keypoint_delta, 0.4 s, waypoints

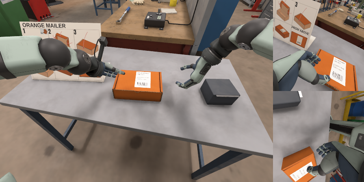R 189 339 397, -53 61 59, -13 63 -77, 51, tips 13 8 104, 18 73 106, 4 71 105, -10 70 102. L -75 335 418, 79 56 26, 55 -44 -71, 50, tips 13 -8 104, 17 -70 105, 3 -71 105, -11 -71 102. Base. Camera 495, 0 73 68, 100 0 0

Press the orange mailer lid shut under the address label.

R547480481499503496501497503t500500500i500498500m500500500r500500500 L450480487497502504502498497t500500500i500500500m500500500r500500500 B500500500
